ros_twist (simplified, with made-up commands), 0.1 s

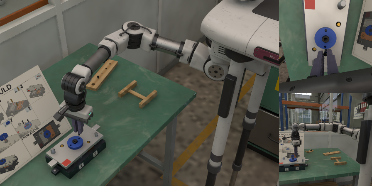R 540 488 922, 3 0 -100, 96 27 3, 9. Base. Camera -254 1119 1935, 48 -60 -64, -78 -62 0

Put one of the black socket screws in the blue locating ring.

twist: {linear: {x: -0.002, y: 0.003, z: -0.003}, angular: {x: 0.00, y: 0.00, z: 0.00}}
gripper: {position: 0.000}
cmd_vel: {linear: {x: 0.000, y: 0.000}, angular: {z: 0.00}}
